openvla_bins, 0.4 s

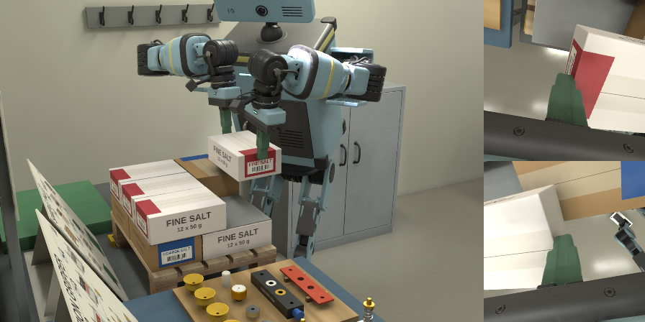R -40 -75 1440, 7 98 20, -43 -15 89, 0. L 48 -17 1277, -4 91 41, -45 -39 81, 0. Base. Camera 1453, -1 -95 -31

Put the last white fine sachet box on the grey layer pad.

128 128 128 128 128 128 0 128 128 128 128 128 128 1 192 161 128
